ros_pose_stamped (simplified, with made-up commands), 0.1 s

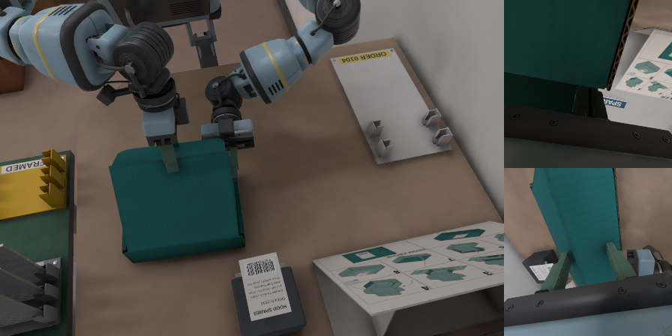R 617 -27 201, 24 -1 -97, -97 8 -24, 56. L 643 78 117, 99 -12 -4, 12 99 5, 2. Base. Camera 1015 36 799, -48 11 -87, 23 97 0
right_pose: {position: {x: 0.6167, y: -0.0274, z: 0.2008}, orientation: {x: -0.673, y: 0.730, z: -0.085, w: 0.085}}
right_gripper: {position: 0.0560}
left_pose: {position: {x: 0.6430, y: 0.0782, z: 0.1172}, orientation: {x: 0.059, y: 0.719, z: -0.023, w: 0.692}}
left_gripper: {position: 0.0020}
base: {forward: 0.0000, left: 0.0000, turn_left: 0.000}

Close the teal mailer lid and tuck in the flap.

right_pose: {position: {x: 0.6350, y: -0.0287, z: 0.1851}, orientation: {x: -0.676, y: 0.734, z: -0.046, w: 0.045}}
right_gripper: {position: 0.0556}
left_pose: {position: {x: 0.6426, y: 0.0777, z: 0.1172}, orientation: {x: 0.067, y: 0.720, z: -0.024, w: 0.690}}
left_gripper: {position: 0.0003}
base: {forward: 0.0001, left: 0.0000, turn_left: 0.000}
